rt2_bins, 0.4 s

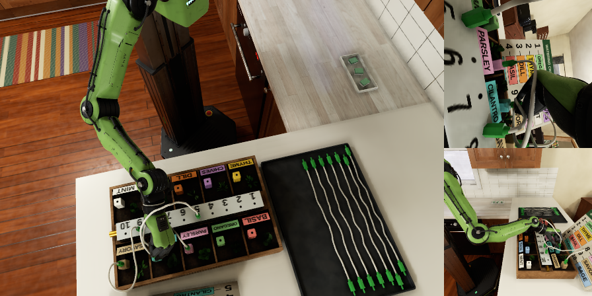R 504 -613 1040, 3 -69 -72, 98 -12 15, 0, tips 10 39 123, 16 60 126, 7 45 63, -10 43 56. Base. Camera 725 -534 1934, -30 31 -90, 75 66 -2

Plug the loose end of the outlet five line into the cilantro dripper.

0 126 128 127 128 128 128 255 128 128 128 128 128 128 128 128 128 128 128 128 128 128 128
